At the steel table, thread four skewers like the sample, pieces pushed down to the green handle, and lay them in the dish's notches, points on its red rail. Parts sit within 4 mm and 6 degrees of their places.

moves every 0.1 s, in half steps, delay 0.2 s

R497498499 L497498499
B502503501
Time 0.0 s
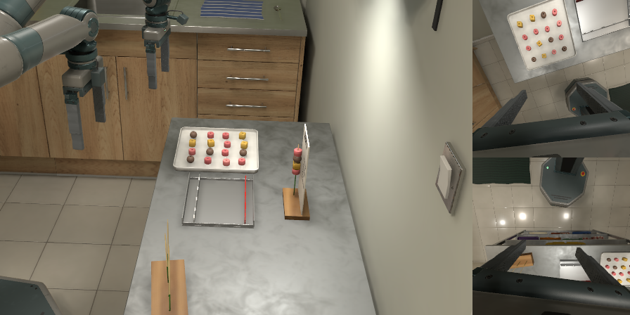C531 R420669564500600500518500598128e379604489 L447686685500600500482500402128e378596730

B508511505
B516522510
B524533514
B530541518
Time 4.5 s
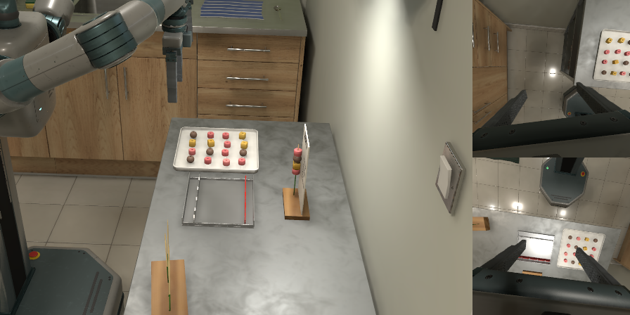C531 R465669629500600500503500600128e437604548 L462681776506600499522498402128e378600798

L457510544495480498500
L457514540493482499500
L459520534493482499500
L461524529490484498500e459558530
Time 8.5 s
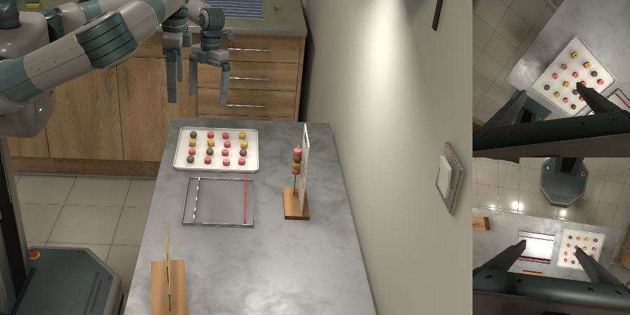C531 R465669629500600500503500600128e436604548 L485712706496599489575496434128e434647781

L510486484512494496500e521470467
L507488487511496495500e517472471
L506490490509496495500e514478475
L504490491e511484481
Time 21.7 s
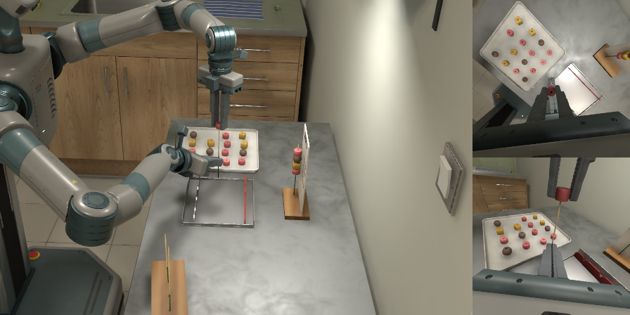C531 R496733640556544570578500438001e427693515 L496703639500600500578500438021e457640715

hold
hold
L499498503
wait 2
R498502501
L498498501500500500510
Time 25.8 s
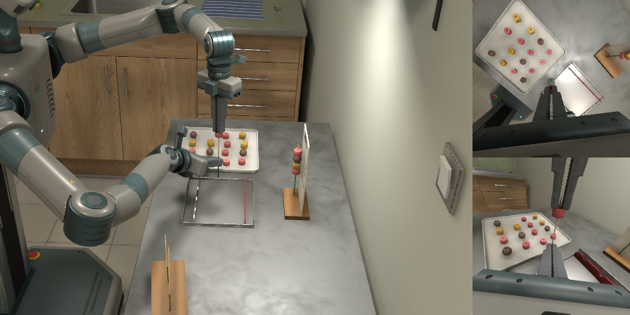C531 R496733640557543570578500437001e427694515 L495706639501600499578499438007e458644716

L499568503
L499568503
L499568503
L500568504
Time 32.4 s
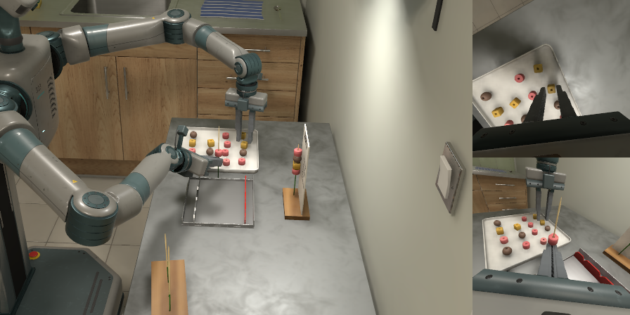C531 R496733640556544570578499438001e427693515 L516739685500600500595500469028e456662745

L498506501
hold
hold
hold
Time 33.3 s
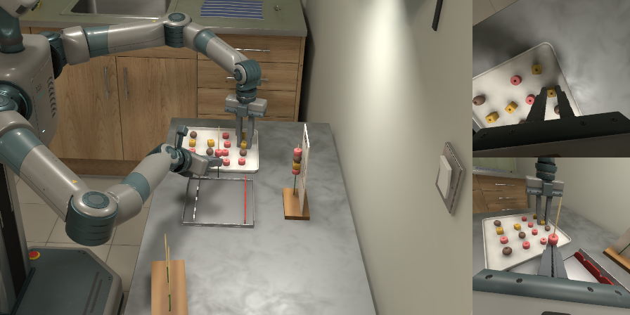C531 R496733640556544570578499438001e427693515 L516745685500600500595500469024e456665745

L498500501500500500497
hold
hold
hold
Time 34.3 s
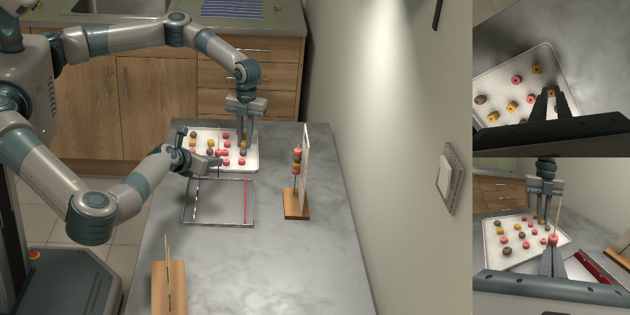C531 R496733640556544570578500438001e427693515 L516743685500600500595500468018e456664745

L466392428500520500500e504440455
L459400415500520500500e504442446
L456404408498520501500
L456406408501520502500
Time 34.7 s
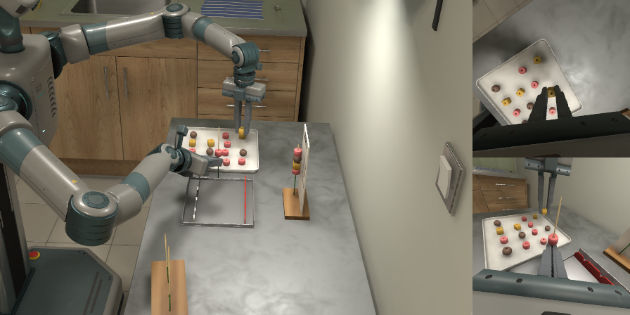C531 R496733640556544570578499438001e427693515 L513726678500600500591500459018e456655741

L455406406501520502500
L454410404500520500500
L454420404500518500500
L456438408498518501500e498464429
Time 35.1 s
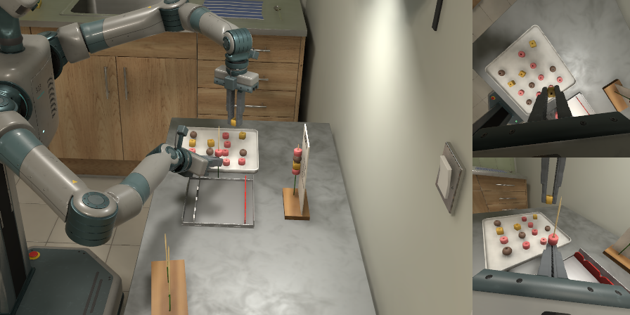C531 R496733640556544570578500438001e427693515 L507711662500600500586500449018e457646731

L459460420498514501500
L469478439498510501500
L480490465500506500500
hold
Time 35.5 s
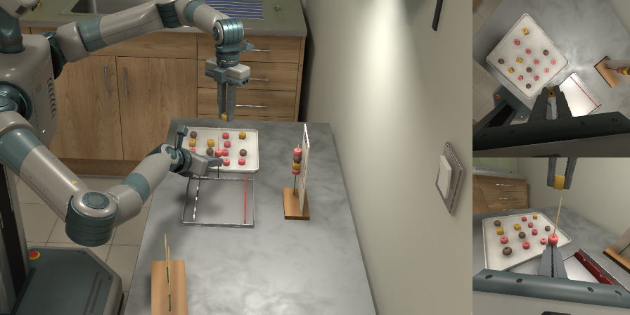C531 R496733640556543570578500438001e427693515 L500699647500600500580500440018e456639720

hold
hold
L493500495
L487502487498500501500
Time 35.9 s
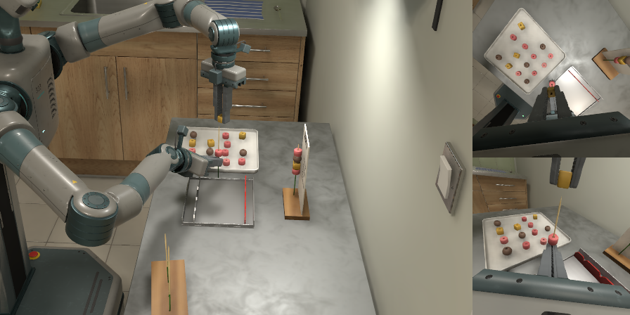C531 R496733640556543570578500438001e427693515 L498698642500600500578500438018e456638716

L486504485
L489506488
L493514495
L495522498
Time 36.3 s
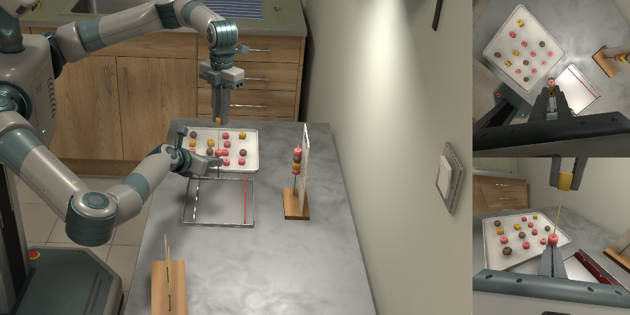C531 R496733640556543570578500438001e427693515 L496699640500600500578500438018e457639716

L496528502
L496528502
L499520503
L498510501
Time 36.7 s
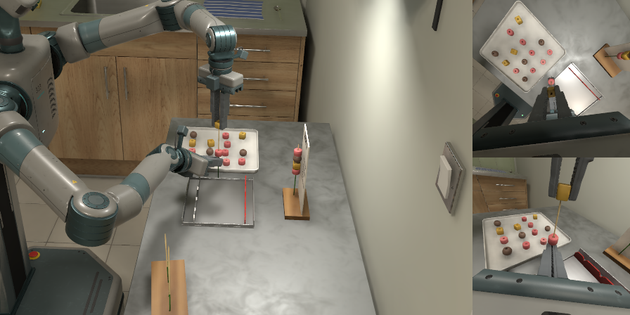C531 R496733640556543570578500438001e427693515 L496703639500600500578500438018e457640715

hold
hold
hold
L499500503500500500511
hold
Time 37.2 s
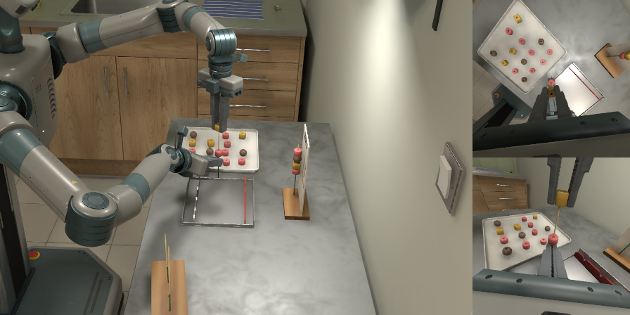C531 R496733640556543570578500438001e427693515 L496704639499600500578500438018e458642716

hold
hold
L496494502
L496476502
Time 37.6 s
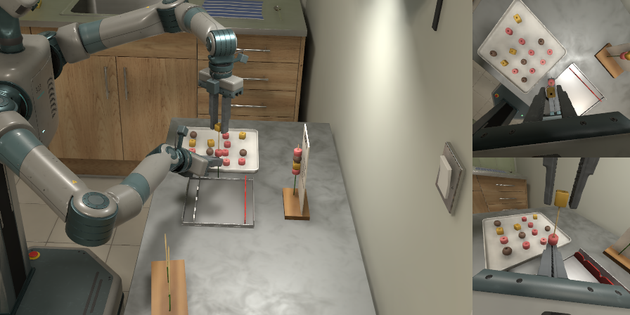C531 R496733640556543570578500438001e427693515 L496705639499600500578500438029e458642716

L496458502
L498458501
hold
hold
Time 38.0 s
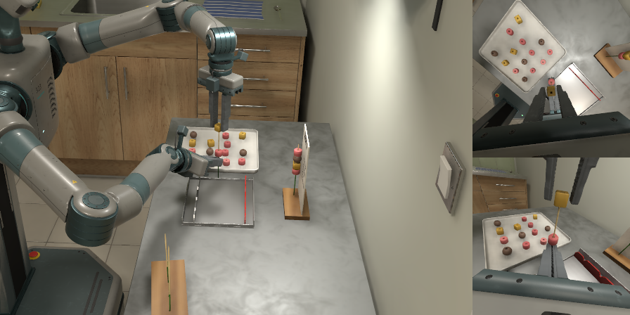C531 R496733640556543570578500438001e427693515 L496703639499600500578500438029e457641715

hold
hold
L496498502499500498479
hold
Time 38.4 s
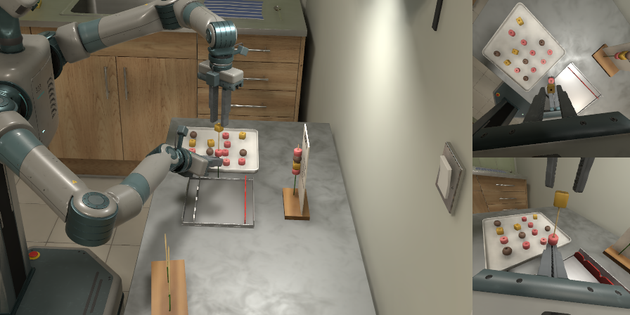C531 R496733640556543570578500438001e427693515 L496699639499600500578500438029e457639715

hold
L499498503500500500500
L499506503
L499520503
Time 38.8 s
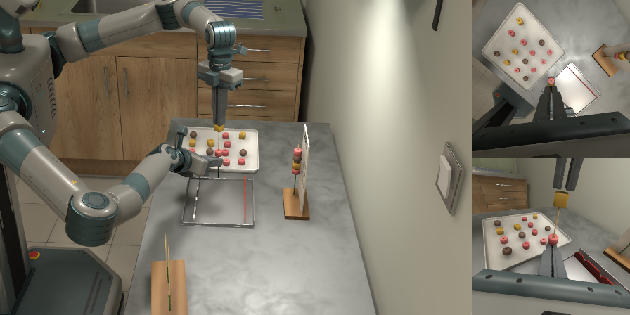C531 R496733640556543570578500438001e427693515 L495699639500600500578500438006e457639715

L498534501
L498538501
L497542504e507522501
L499546503e506520499
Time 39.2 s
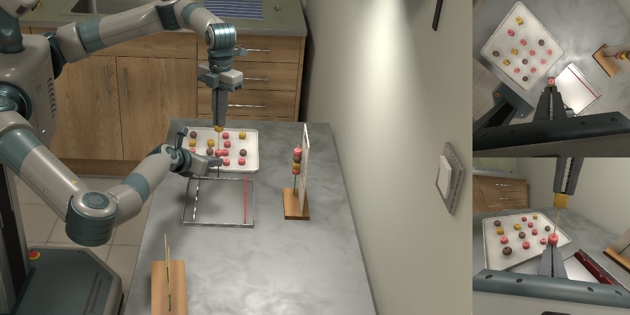C531 R496733640556543570578500438001e427693515 L496700639500600500578500438006e457640715

L500550504
L502552504
L499552503
L499554503
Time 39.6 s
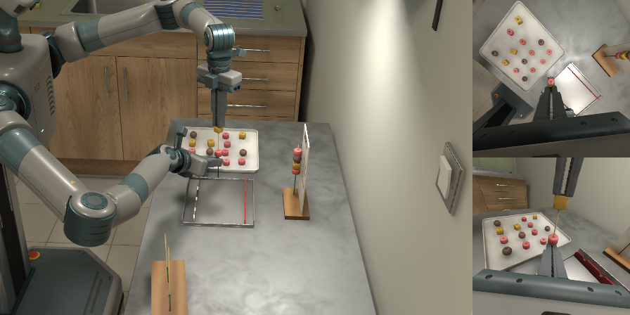C531 R496733640557543570578499437001e427694515 L495701639501600499578499438006e457640716

L499554503
L499556503
L500556504
L500556504
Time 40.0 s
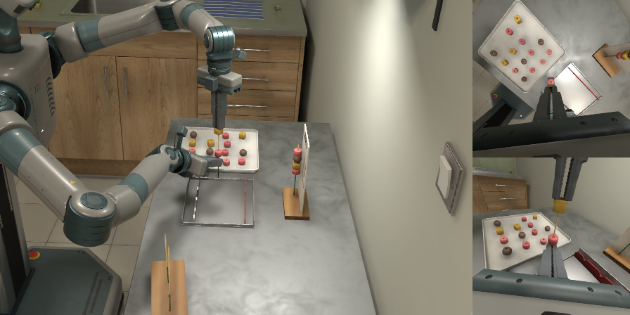C531 R496733640557543570578499437001e427694515 L495703639501600499578499438006e457641716

L500556504
L499556503
L499558503
L499558503
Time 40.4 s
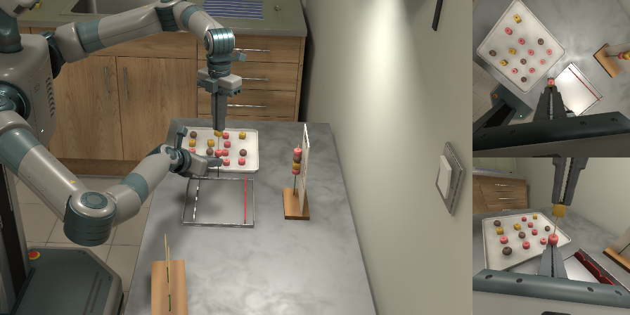C531 R496733640557543570578499437001e427694515 L495704639501600499578499438006e458642716

L499558503
L499558503
L499558503
L499558503
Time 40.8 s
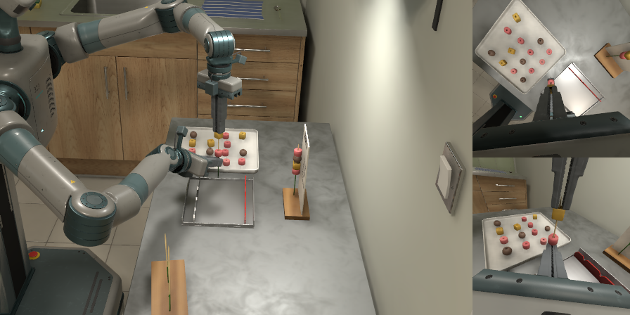C531 R496733640557543570578500437001e427694515 L495706639501600499579499438006e458643716

L499560503
L499560503
L499560503
L497560504
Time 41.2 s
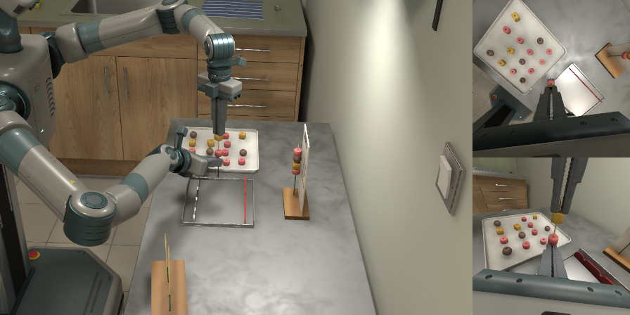C531 R496733640557543570578500437001e427694515 L495708639501600499579499438006e458644716

L497560504
L499560503
L500560504
L500560504
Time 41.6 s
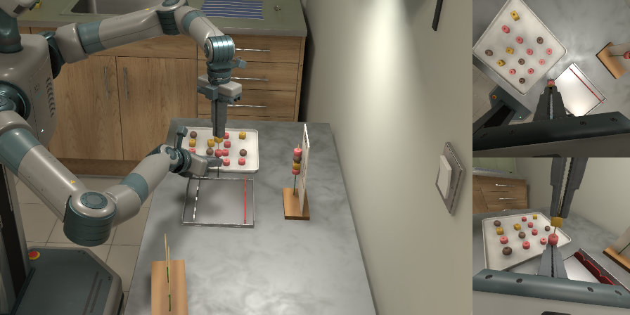C531 R496733640557543570578499437001e427694515 L495709639501600499578499438006e459645716

L500558504
hold
hold
hold
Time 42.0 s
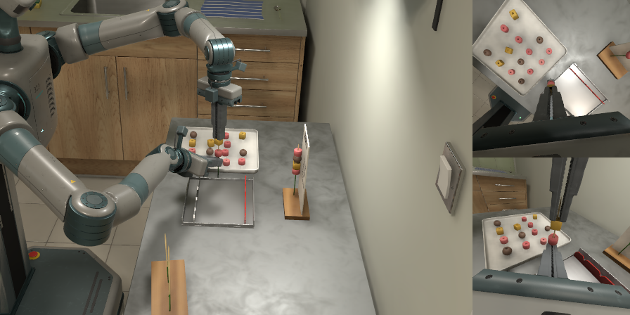C531 R496733640557543570578500437001e427694515 L495711639501600499578499438006e459646716

hold
hold
hold
hold
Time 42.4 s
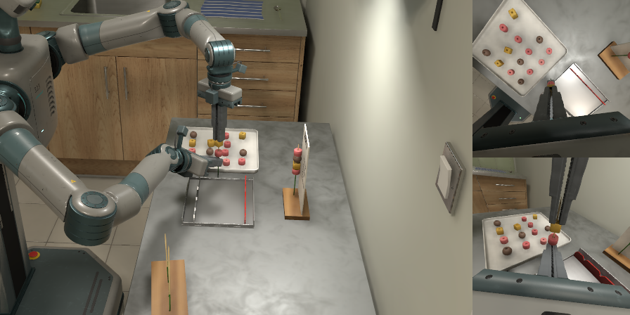C531 R496733640557543570578500437001e427693515 L496713639501600499578499438006e459647716

L497540504
L497542504
L497544504
L499548503
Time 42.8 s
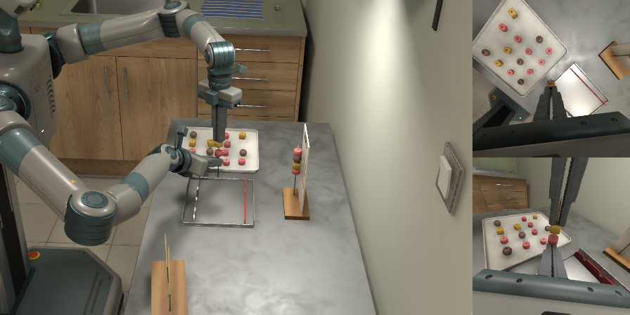C531 R496733640557544570578500437001e427693515 L496713639500600499578499438006e459647716

L499550503
L499552503
L499552503
L499552503
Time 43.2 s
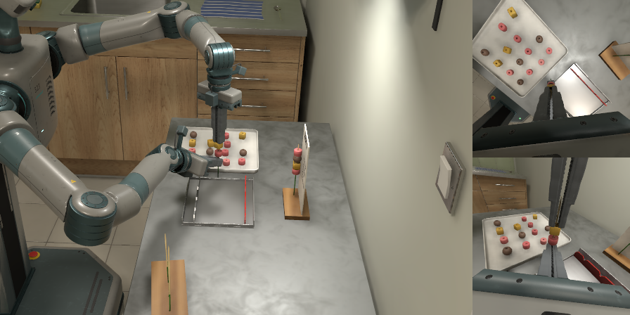C531 R496733640557543570578500437001e427694515 L495714639501600499578499438006e459648716

L499550503
hold
hold
L497538504
